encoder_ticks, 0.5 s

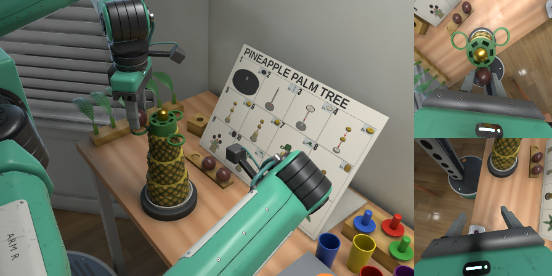R joints 98 106 -93 113 -58 98 -95, 325 -513 164, -14 51 -85, 97 26 0, 83. L joints 108 -14 -83 93 108 -91 -121, 332 -228 255, 0 0 -100, -77 -64 0, 37. Torso joints 566. Camera -1 -835 727, 52 60 -61, 76 -65 0
3161,3250,987,3328,1383,3165,972,83,3282,1885,1107,3111,3276,1011,674,37,566

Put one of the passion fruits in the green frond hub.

3160,3250,985,3328,1382,3163,971,83,3276,1886,1090,3120,3269,1027,676,36,567
